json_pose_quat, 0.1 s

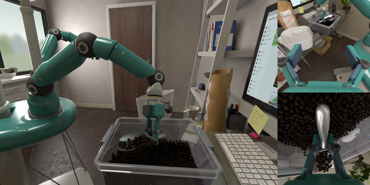R 371 -650 118, -30 -28 -91, 17 -96 24, 17. L 445 39 408, -10 -96 -27, -99 13 -8, 96. Camera 73 -1009 427, 54 80 -26, 83 -56 -2
{"right": {"position": [0.371, -0.650, 0.118], "rotation": [0.132, 0.975, 0.067, -0.163], "gripper": 0.017}, "left": {"position": [0.445, 0.039, 0.408], "rotation": [0.431, 0.508, -0.615, 0.422], "gripper": 0.096}}

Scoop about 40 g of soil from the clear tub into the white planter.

{"right": {"position": [0.369, -0.650, 0.138], "rotation": [0.136, 0.956, 0.077, -0.248], "gripper": 0.000}, "left": {"position": [0.444, 0.039, 0.408]}}
